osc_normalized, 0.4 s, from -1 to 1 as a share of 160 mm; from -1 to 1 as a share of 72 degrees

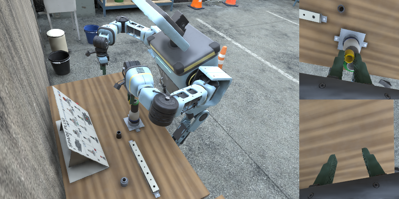R 411 -339 166, 0 -1 -100, -1 -100 1, 52. L 365 55 217, 1 0 -100, 0 -100 0, 20. Base. Camera 669 788 954, -37 -64 -67, -90 43 8

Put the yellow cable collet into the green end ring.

[0.000, 0.000, 0.000, 0.000, 0.000, 0.000, 0.05, -0.170, -0.074, 0.045, -0.001, -0.002, 0.001, 0.70, 0.000, 0.000, 0.000]
